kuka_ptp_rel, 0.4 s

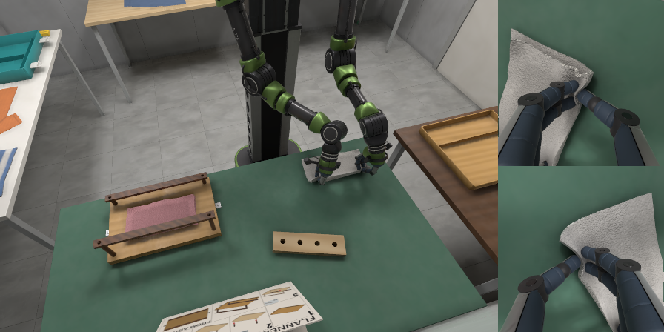R joints -34 16 71 152 72 60, 504 22 829, -17 2 -99, -91 37 16, 2, tips 0 -9 146, 12 9 148, -12 11 147. L joints -5 4 85 -13 -61 -160, 515 210 828, -17 2 -98, 96 24 -17, 0, tips 0 4 145, 12 -11 148, -12 -13 145. Torso joints 732. Base. Camera 1054 -383 1773, -58 12 -80, 26 97 -4

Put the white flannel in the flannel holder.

R: PTP_REL {A1 0.11, A2 -0.61, A3 10.97, A4 1.04, A5 9.16, A6 -4.94}
R: GRIP(0.0)
L: PTP_REL {A1 -0.02, A2 -0.37, A3 10.53, A4 0.90, A5 -9.91, A6 -2.37}
